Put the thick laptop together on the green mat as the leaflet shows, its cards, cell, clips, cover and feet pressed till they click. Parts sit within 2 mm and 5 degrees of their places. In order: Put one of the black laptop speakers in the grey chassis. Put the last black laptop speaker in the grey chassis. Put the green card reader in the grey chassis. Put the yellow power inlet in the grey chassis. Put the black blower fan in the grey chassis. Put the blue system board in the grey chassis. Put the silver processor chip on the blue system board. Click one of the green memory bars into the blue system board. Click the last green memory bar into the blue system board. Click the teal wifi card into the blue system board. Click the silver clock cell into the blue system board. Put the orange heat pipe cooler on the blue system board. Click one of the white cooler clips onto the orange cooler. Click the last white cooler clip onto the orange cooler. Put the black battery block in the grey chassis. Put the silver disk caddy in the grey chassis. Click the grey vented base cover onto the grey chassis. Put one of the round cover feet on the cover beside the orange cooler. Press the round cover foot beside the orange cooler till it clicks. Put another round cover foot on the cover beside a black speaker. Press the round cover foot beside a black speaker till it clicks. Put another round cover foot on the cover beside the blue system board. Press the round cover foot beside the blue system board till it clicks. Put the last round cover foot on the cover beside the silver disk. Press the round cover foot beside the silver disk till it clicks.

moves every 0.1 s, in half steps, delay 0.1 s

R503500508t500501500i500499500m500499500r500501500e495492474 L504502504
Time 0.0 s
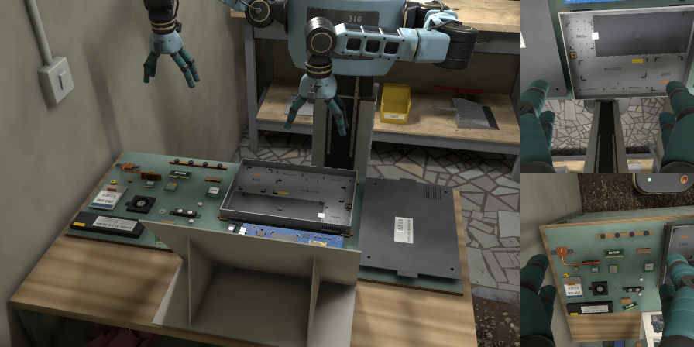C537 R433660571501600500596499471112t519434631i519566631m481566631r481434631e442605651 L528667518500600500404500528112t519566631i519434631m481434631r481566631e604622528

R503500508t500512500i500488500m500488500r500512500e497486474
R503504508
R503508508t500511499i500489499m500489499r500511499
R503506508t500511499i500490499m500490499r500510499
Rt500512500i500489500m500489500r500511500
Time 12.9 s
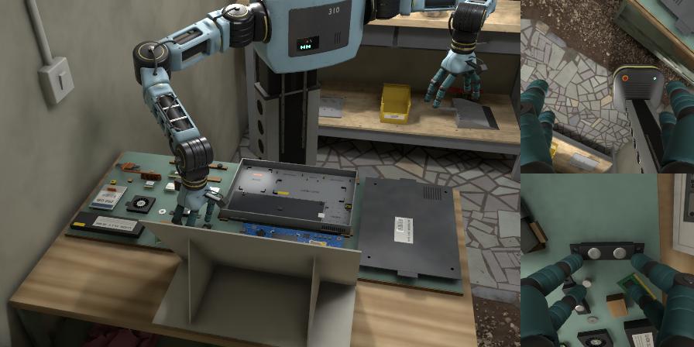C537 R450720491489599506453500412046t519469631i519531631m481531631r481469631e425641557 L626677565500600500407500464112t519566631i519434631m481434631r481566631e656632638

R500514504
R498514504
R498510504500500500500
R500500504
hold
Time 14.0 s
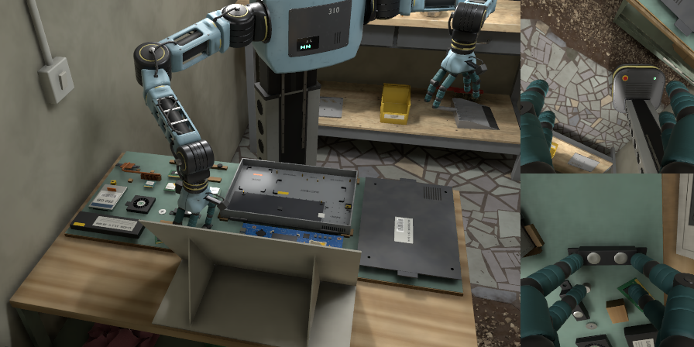C537 R450722491489599506453500412046t519469631i519531631m481531631r481469631e425642556 L626677565500600500407500464112t519566631i519434631m481434631r481566631e656632638

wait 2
Rt500506500i500495500m500495500r500505500
Rt500510500
Rt500505500i500495500m500495500r500505500
Rt500500499i500495500m500495500r500505500
Rt500501500i500499500m500498500r500502500
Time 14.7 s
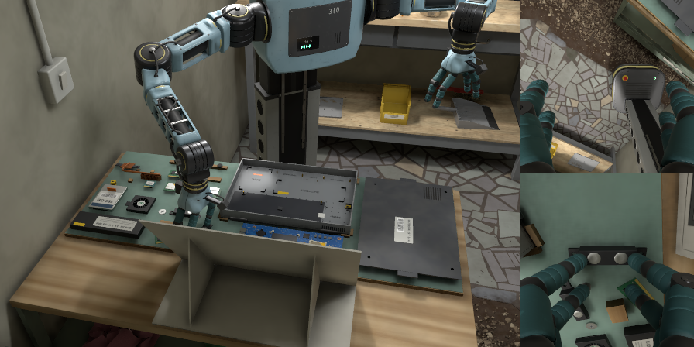C537 R451722490489599506453500411040t519473631i519529631m481527631r481473631e425642556 L626677566500600500407500464112t519566631i519434631m481434631r481566631e656632638

Rt500507499i500492498m500493498r500507498
Rt500512498i500484496m500486496r500514496
Rt500516496i500479494m500482494r500518494
hold
Rm500493497r500507497
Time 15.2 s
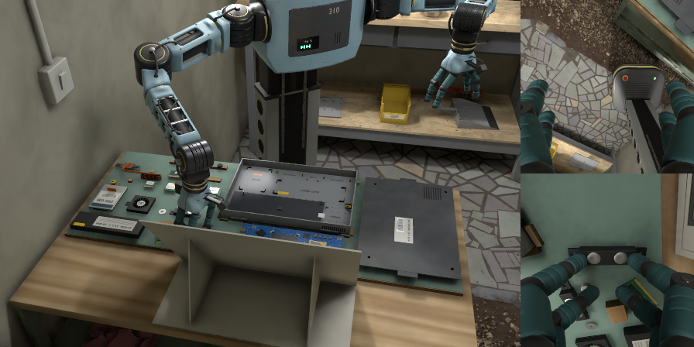C537 R450722490489599506453500412040t519473631i519528631m481513628r481487628e425642556 L626677566500600500407500464112t519566631i519434631m481434631r481566631e656632638

Rm500498499r500502499
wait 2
R498490504
R500474504
R505452508500496500500
R515438513500492500500
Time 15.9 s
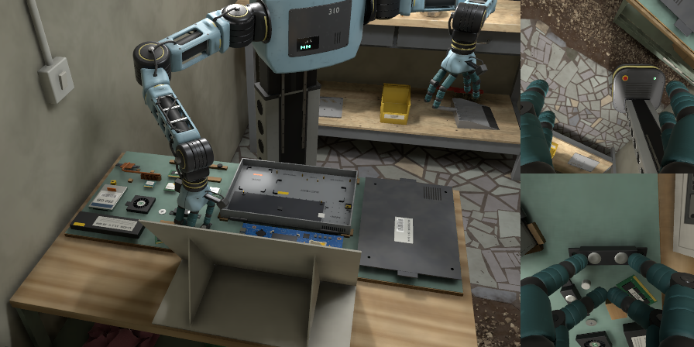C537 R450720490489599506453500412040t519473631i519529632m481507626r481493626e425642557 L626677565500600500407500464112t519566631i519434631m481434631r481566631e656632638

R536436522500480500500
R560446532500468500500
R585466542500454500500
R604486550500444500500
R616498557502434500500
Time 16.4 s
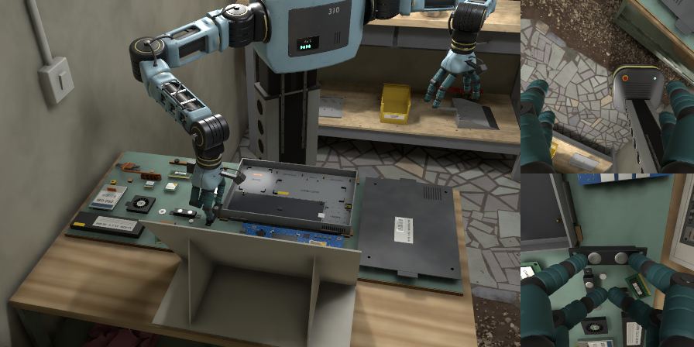C537 R461709495488599503473499404039t519473631i519529632m481507626r481493626e423639559 L626677565500600500407500464112t519566631i519434631m481434631r481566631e656632638

R623504562502430500500
R625504564502430500500e551508447
R627504563502430500500
R627504561500430500500
R627504563502428498500
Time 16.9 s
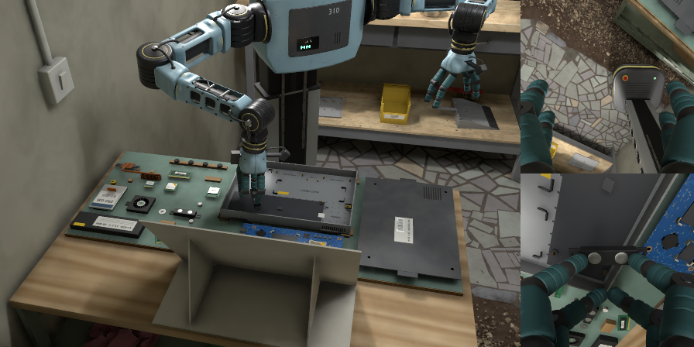C537 R487709507487599497522500403039t519473631i519529632m481507626r481493626e428640553 L626677565500600500407500464112t519566631i519434631m481434631r481566631e656632638

R627506563502428498500
R625506564502430498500
R625506564500430498500e597510442
R625504562500430498500e605508445
R625504562500428500500
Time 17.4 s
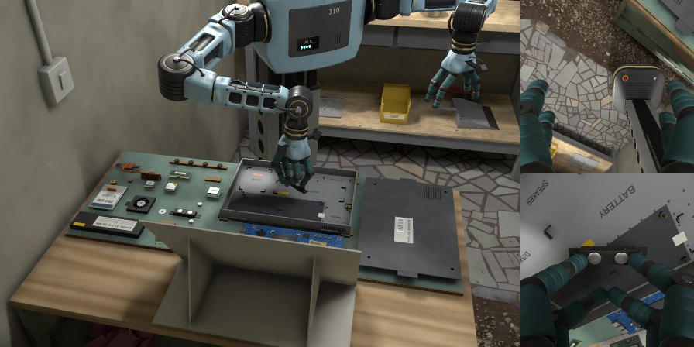C537 R514710520491599491568500427039t519473631i519529632m481507626r481493626e442643543 L626677565500600500407500464112t519566631i519434631m481434631r481566631e656632638

R623504562502430500500
R615504559502434498500
R602504552502442498500
R578512540500456498500
R553522529500470498500
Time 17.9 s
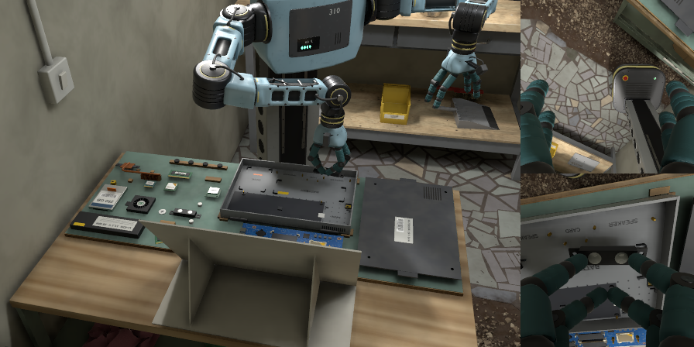C537 R539711531495599489594501467039t519473631i519529632m481507626r481493626e463645534 L626677566500600500407500464112t519566631i519434631m481434631r481566631e656632638

R528534517500482498500
R511538509
R500528504
hold
hold
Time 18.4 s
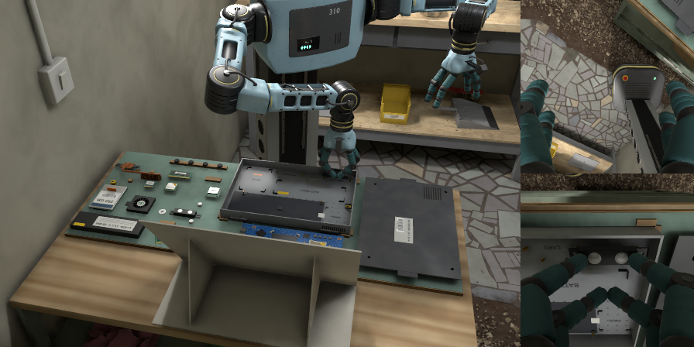C537 R545717534497599488597500477039t519473631i519529632m481507626r481493626e471648534 L626677566500600500407500464112t519566631i519434631m481434631r481566631e656632638

hold
hold
hold
R496502500
R494502501
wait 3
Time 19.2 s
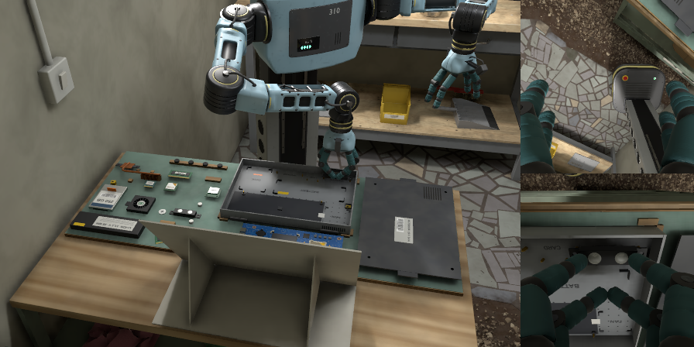C537 R544717534497599488597500477039t519473631i519529632m481507626r481493626e470648534 L626677566500600500407500464112t519566631i519434631m481434631r481566631e656632638

R498504504
R498508504
R498512504
R496514504
R496516504
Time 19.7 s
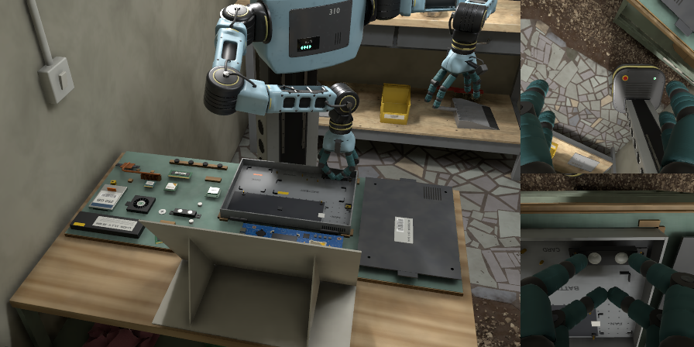C537 R544718534497599488597500477039t519473631i519529632m481507626r481493626e470649534 L626677566500600500407500464112t519566631i519434631m481434631r481566631e656632638

R496514502
R498510502
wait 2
R498502502t500514496i500478493
Rt500510497i500484495m500505502r500494502
R498500502t500502499i500494498m500516504r500484504
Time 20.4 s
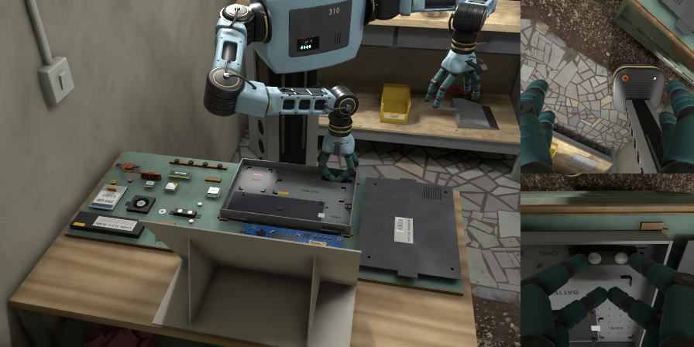C537 R544720534497599488597500477039t519473631i519529632m481507626r481493626e470650534 L626677566500600500407500464112t519566631i519434631m481434631r481566631e656632638

Rt500496500i500502500m500522505r500478505
Rt500496500i500503500m500519504r500482504
Rt500496500r500489502
Rt500498500
Ri500501500
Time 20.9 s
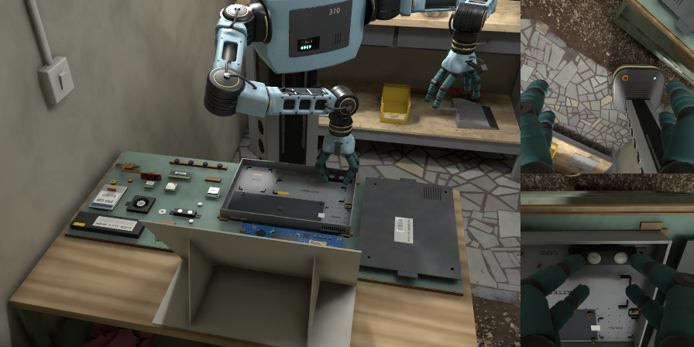C537 R544720534497599488597500477045t519469631i519530631m481529631r481471631e470650534 L626677566500600500407500464112t519566631i519434631m481434631r481566631e656632638

hold
hold
R496488502
R494474503
R482466498e488478497
R463470494
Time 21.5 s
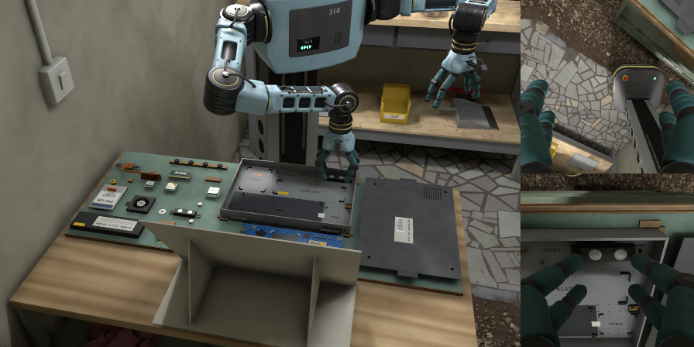C537 R544717534497599488597500477046t519469631i519531631m481531631r481469631e470649534 L626677566500600500407500464112t519566631i519434631m481434631r481566631e656632638

R432480483
R405490475
R382494470
R372496467
R368496465
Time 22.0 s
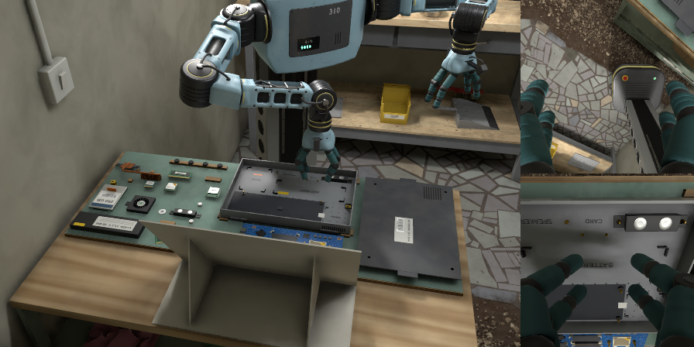C537 R528713529498599488597499477046t519469631i519531631m481531631r481469631e455645537 L626677566500600500407500464112t519566631i519434631m481434631r481566631e656632638

R366498463
R366498463
R366498465
R366498465
R366500465
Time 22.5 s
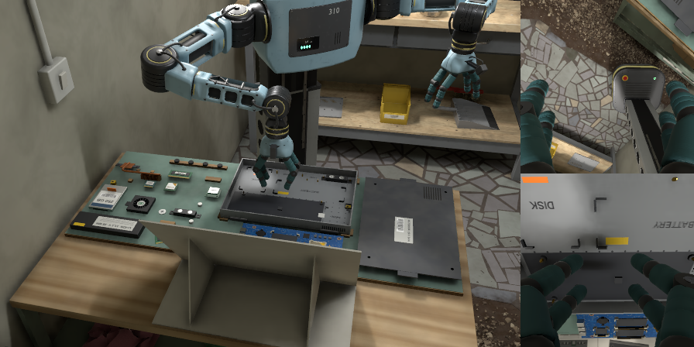C537 R500712521498599488597499477046t519469631i519531631m481531631r481469631e430641551 L626677566500600500407500464112t519566631i519434631m481434631r481566631e656632638

R366502463
R366504463
R366506463
R366506465
R368508465
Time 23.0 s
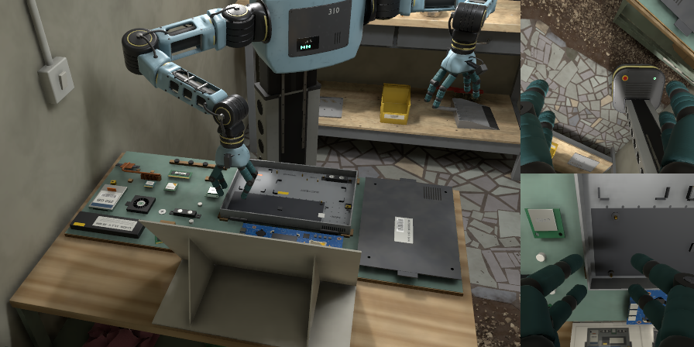C537 R472713513498599488597499477046t519469631i519531631m481531631r481469631e416638569 L626677565500600500407500464112t519566631i519434631m481434631r481566631e656632638

R370510467
R378516468
R389520471
R413522479
R438518486
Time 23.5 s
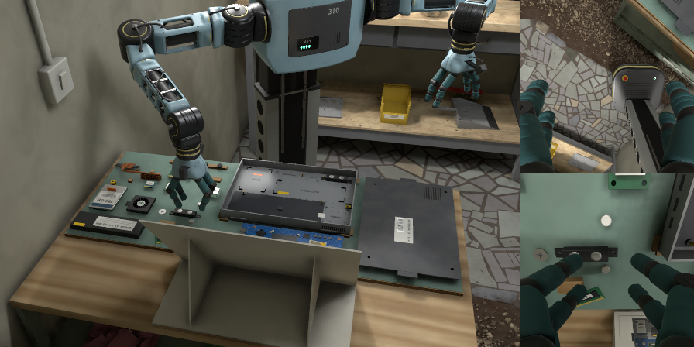C537 R446715505498599488597499477046t519469631i519531631m481531631r481469631e412636579 L626677565500600500407500464112t519566631i519434631m481434631r481566631e656632638

R465512493
hold
hold
hold
R500500504
hold
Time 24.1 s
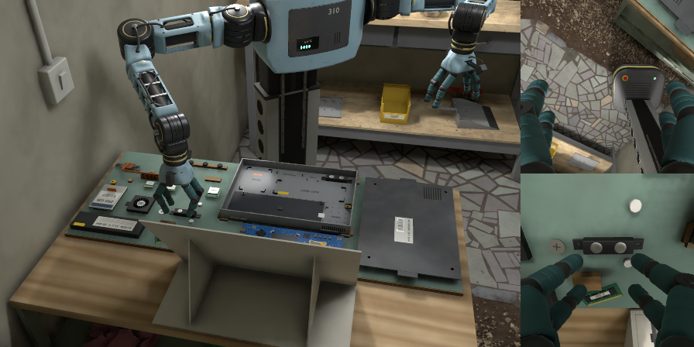C537 R440717504497599488597500477046t519469631i519531631m481531631r481469631e412635579 L626677565500600500407500464112t519566631i519434631m481434631r481566631e656632638

hold
hold
R502500504
hold
hold
R500500504
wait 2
R500510504
R501518506
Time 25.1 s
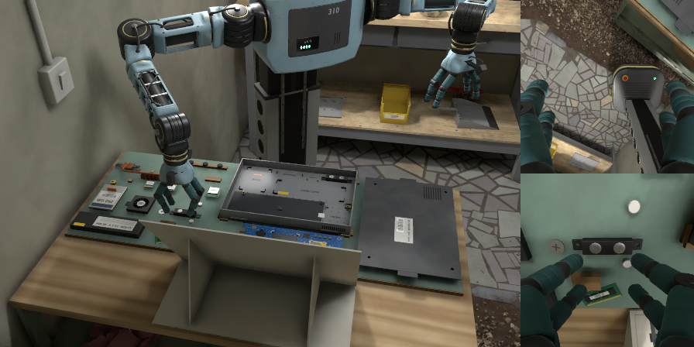C537 R440717504497599488597500477046t519469631i519531631m481531631r481469631e412635579 L626677565500600500407500464112t519566631i519434631m481434631r481566631e656632638

R501524506
R500522504
R500520502
R500516502
hold
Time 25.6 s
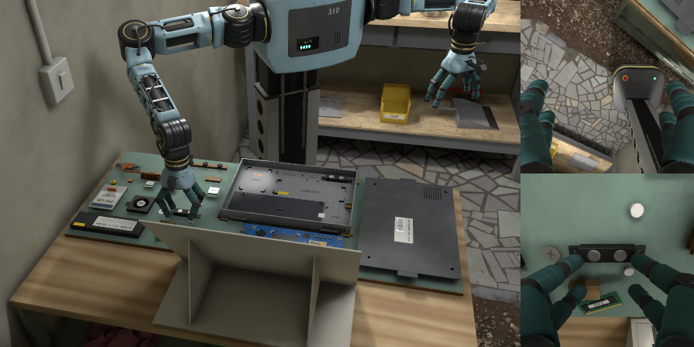C537 R440722504497599488597500477046t519469631i519531631m481531631r481469631e412636578 L626677565500600500407500464112t519566631i519434631m481434631r481566631e656632638

hold
hold
Rt500506500i500495500m500495500r500505500
Rt500510500
Rt500505500i500495500m500494500r500505500
Rt500499500i500495500m500494500r500505500
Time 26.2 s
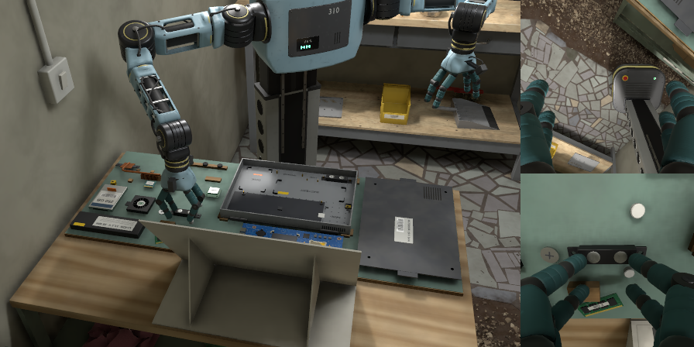C537 R440722504497599488597500477040t519473631i519529631m481527631r481473631e412636578 L626677566500600500407500464112t519566631i519434631m481434631r481566631e656632638

Rt500503499i500496499m500497499r500503499
Rt500508498i500489497m500490497r500510497
Rt500514497i500482495m500484495r500516495
Rt500516496i500479494m500483494r500517494
Rm500489496r500511496
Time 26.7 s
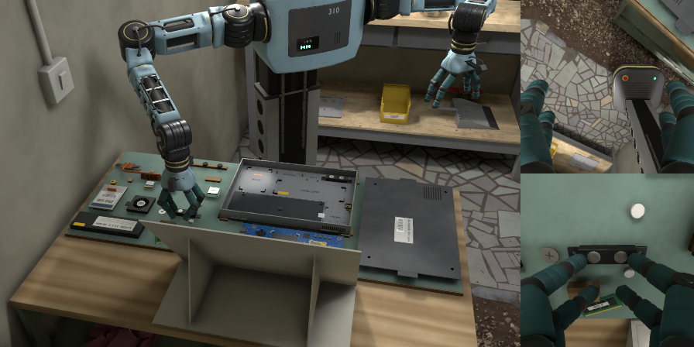C537 R440722504497599488597500477040t519473631i519528631m481514628r481486628e413636578 L626677565500600500407500464112t519566631i519434631m481434631r481566631e656632638

Rt500515496m500496498r500505498
Rr500501500
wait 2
R500488504
R502474504
R513460509
R528452517
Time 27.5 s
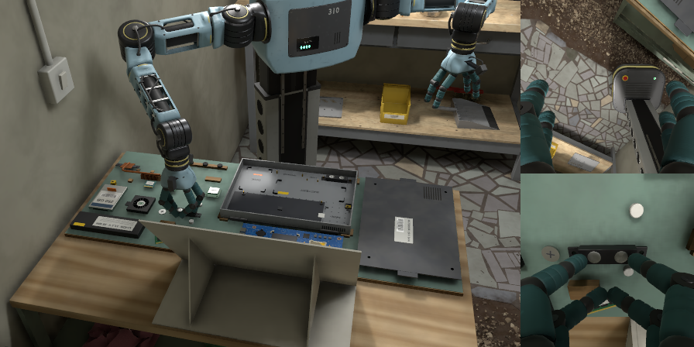C537 R441721504497599488597500477040t519473631i519528631m481508626r481493626e412636578 L626677565500600500407500464112t519566631i519434631m481434631r481566631e656632638

R554448533
R577452544
R596464555
R607478560
R615494563
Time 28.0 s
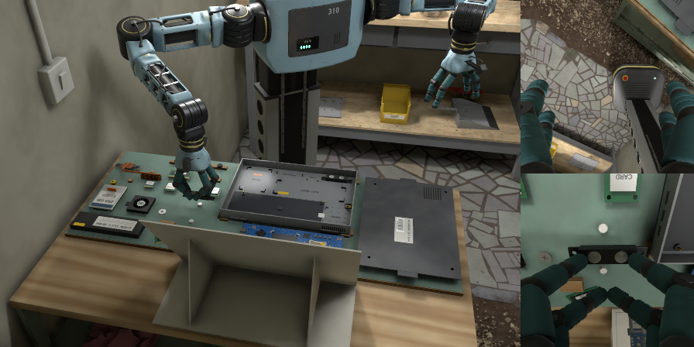C537 R452711510497599488597500477040t519473631i519528631m481508626r481493626e411634581 L626677566500600500407500464112t519566631i519434631m481434631r481566631e656632638

R619502566
R623508568
R622508570
R622512570
R622514568e562536399
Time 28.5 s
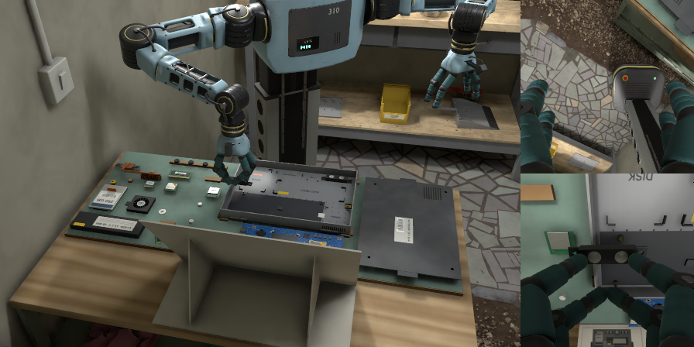C537 R477710523497599488597500477039t519473631i519528631m481508626r481493626e415637572 L626677565500600500407500464112t519566631i519434631m481434631r481566631e656632638

R621516566e578538394
R619516564e590540394
R607516560e591538406
R592516553
R564520540
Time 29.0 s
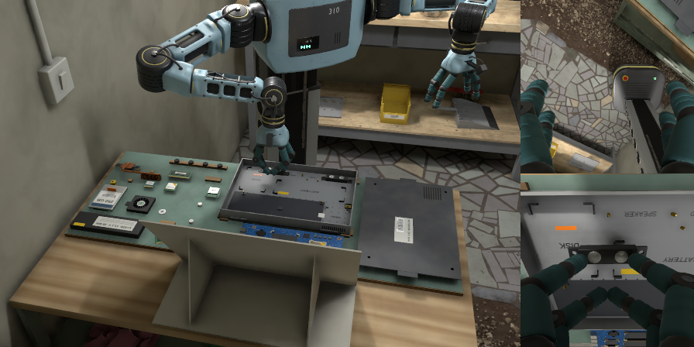C537 R503713537497599488597501477039t519473631i519528631m481508626r481493626e428644553 L626677565500600500407500464112t519566631i519434631m481434631r481566631e656632638

R539524526
R518520514
hold
hold
hold
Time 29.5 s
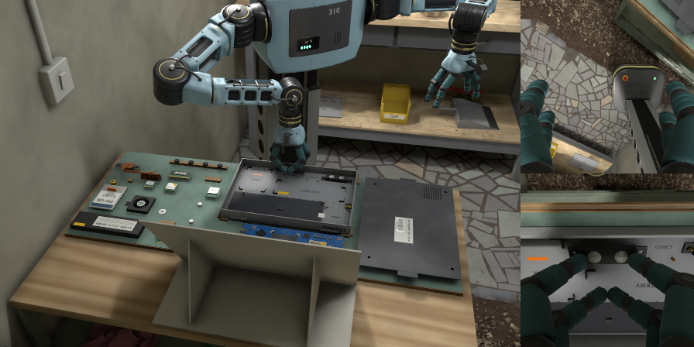C537 R512717542497599488597500477040t519473631i519528631m481508626r481493626e437649547 L626677566500600500407500464112t519566631i519434631m481434631r481566631e656632638

hold
hold
hold
R496502500
hold
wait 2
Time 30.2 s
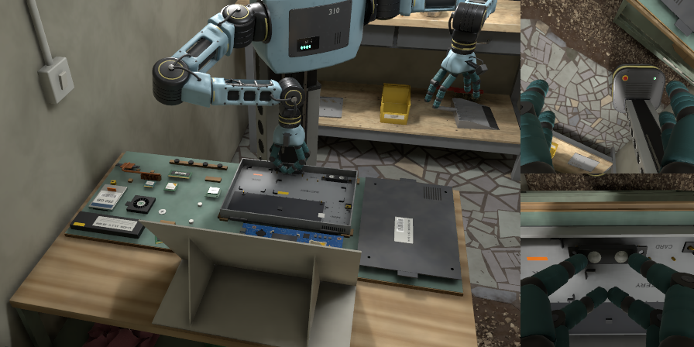C537 R512717541497599488597500477040t519473631i519528631m481508626r481493626e437648547 L626677566500600500407500464112t519566631i519434631m481434631r481566631e656632638

R498506502
R498510504
R498514504
R498516504
R498516502
R498514502
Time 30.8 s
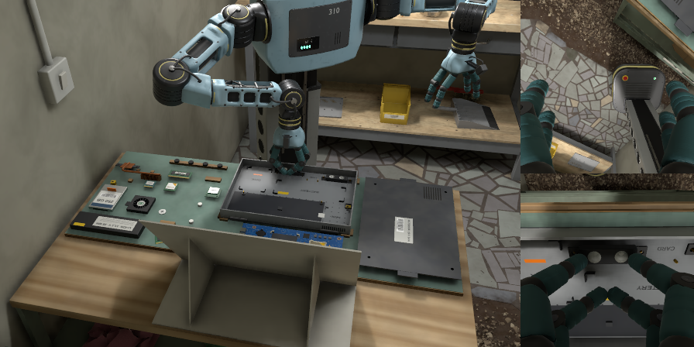C537 R512718541497599488597500477040t519473631i519528631m481508626r481493626e437649547 L626677566500600500407500464112t519566631i519434631m481434631r481566631e656632638

R498510502
hold
hold
hold
R498502502t500510498i500484496m500505502r500495502
Rt500502499i500494498m500515504r500484504
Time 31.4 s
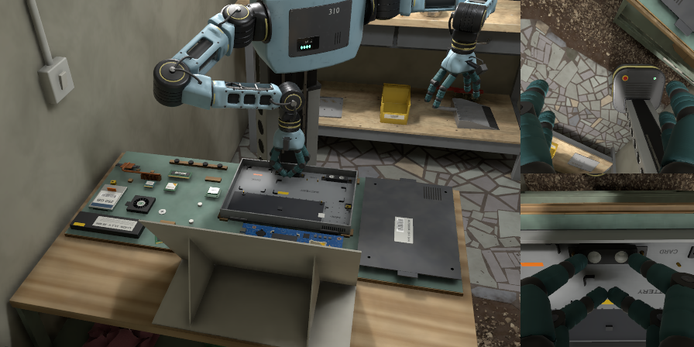C537 R512720542497599488597500477039t519473631i519528631m481508626r481493626e437650547 L626677566500600500407500464112t519566631i519434631m481434631r481566631e656632638

Rt500497500i500502500m500522505r500478505
R498498502t500496500i500503500m500519504r500481504
Rt500496500i500504500
R498496502i500503500
Ri500501500r500498500
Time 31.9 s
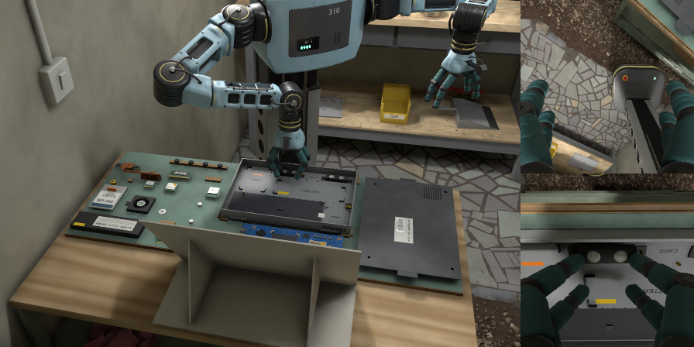C537 R512720541497599488597500477045t519470631i519530631m481529631r481471631e437650547 L626677565500600500407500464112t519566631i519434631m481434631r481566631e656632638

hold
hold
R492492503t500506500i500494500m500494500r500506500
R482484500t500512500i500488500m500488500r500512500
R459480490t500512500i500488500m500488500r500513500
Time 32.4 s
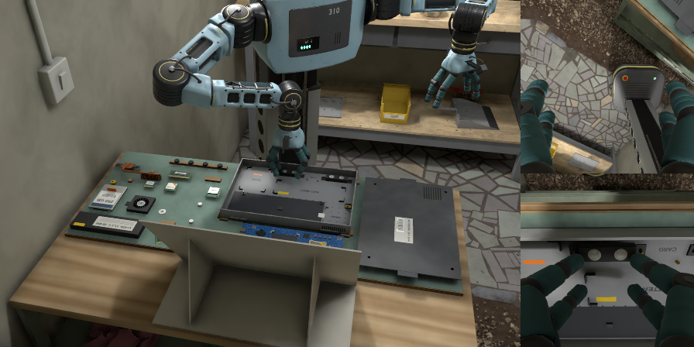C537 R511718541497599488597500477041t519472631i519529631m481528631r481472631e437649547 L626677565500600500407500464112t519566631i519434631m481434631r481566631e656632638

R434482481t500501500i500498499m500497499r500503499
R407484471t500505498i500491497m500491497r500509497
R390486467t500502500i500497499m500496499r500504499
R380488464t500507498i500490497m500490497r500511497
R378488464t500509497i500486495m500486495r500515495
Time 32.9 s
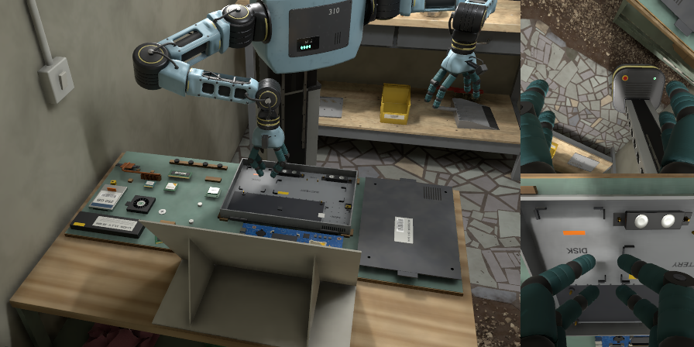C537 R495714536498599488597500477020t519481630i519517629m481516630r481484630e424643558 L626677566500600500407500464112t519566631i519434631m481434631r481566631e656632638

R376488464t500501501i500501502m500502502r500498502
R376490464t500500501i500500501m500500501r500500501
R380494464t500496503i500507504m500508504r500491504
R388500467t500498501m500505502r500494502
R407506473
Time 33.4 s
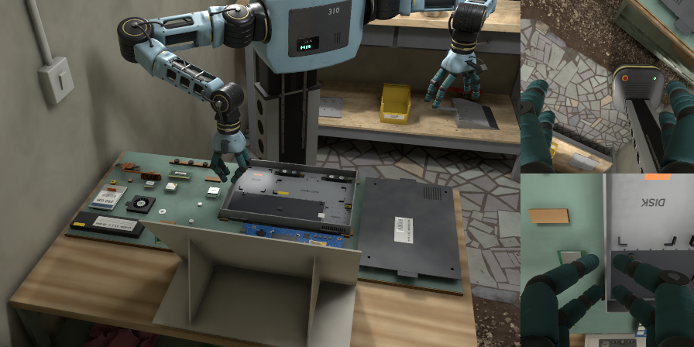C537 R470712528498599488597499477014t519484631i519514630m481514630r481487630e412635580 L626677566500600500407500464112t519566631i519434631m481434631r481566631e656632638

R430514481e497504506
R457524488i500501500r500499500
R477530494
R492524501
hold
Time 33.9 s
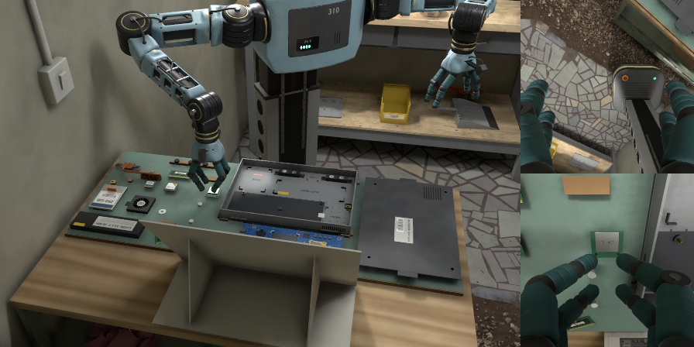C537 R458716524498599488597500477018t519483631i519517631m481517631r481483631e410633586 L626677565500600500407500464112t519566631i519434631m481434631r481566631e656632638

R500504504
hold
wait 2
R500510504
R501520506
R501526506
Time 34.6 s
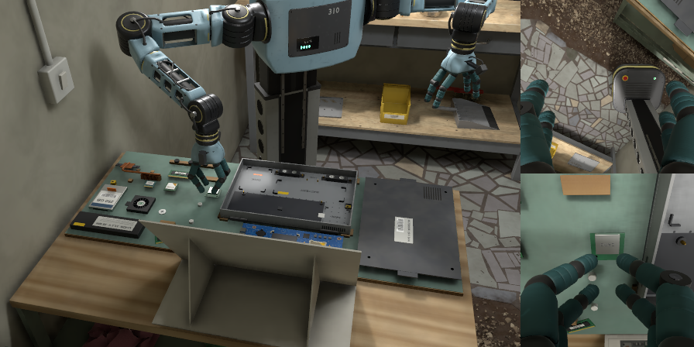C537 R458717524497599488597500477018t519483631i519517631m481517631r481483631e410633586 L626677565500600500407500464112t519566631i519434631m481434631r481566631e656632638

R500524504
R498520502
R498514502
R498510504
hold
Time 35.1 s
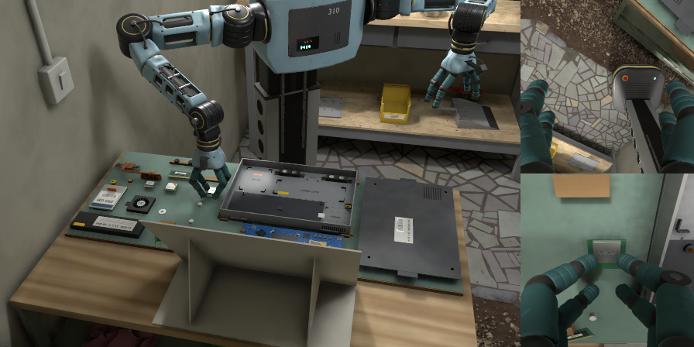C537 R458722524497599488597500477018t519483631i519517631m481517631r481483631e411634584 L626677565500600500407500464112t519566631i519434631m481434631r481566631e656632638

hold
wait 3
Rt500505500i500495500m500495500r500505500
hold
Rt500505500i500495500m500494500r500505500
Rt500505500i500495500m500494500r500505500
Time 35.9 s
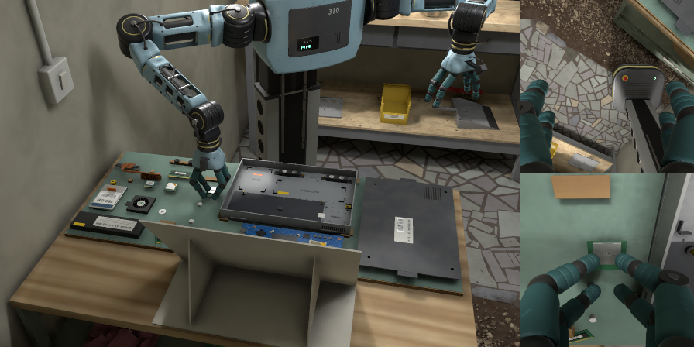C537 R458722524497599488597500477012t519486631i519514631m481514631r481486631e411634584 L626677565500600500407500464112t519566631i519434631m481434631r481566631e656632638

Rt500499500i500499500m500494500r500505500
Rm500494500r500505500
Rm500495500r500505500
Rt500505499i500494498m500496498r500504498
Rt500510497i500487495m500489494r500511494
